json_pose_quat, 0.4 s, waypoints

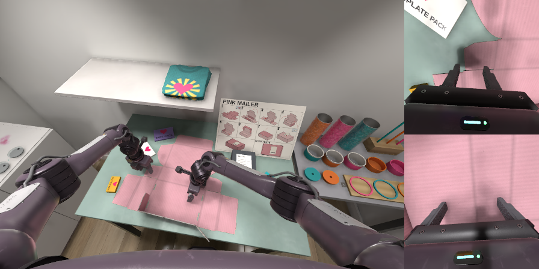R 441 56 16, 4 20 -98, 98 -20 0, 110. L 522 298 41, -3 -7 -100, -30 -95 7, 50. Base. Camera 127 2 835, 62 1 -78, 2 -100 0
{"right": {"position": [0.441, 0.056, 0.016], "rotation": [0.064, -0.772, -0.627, -0.079], "gripper": 0.110}, "left": {"position": [0.522, 0.298, 0.041], "rotation": [0.035, 0.988, -0.153, -0.010], "gripper": 0.050}, "base": [0.000, 0.000, 0.000]}

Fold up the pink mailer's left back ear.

{"right": {"position": [0.438, 0.054, 0.002], "rotation": [0.065, -0.770, -0.630, -0.078]}, "left": {"position": [0.524, 0.296, 0.010], "rotation": [0.035, 0.988, -0.152, -0.011]}}
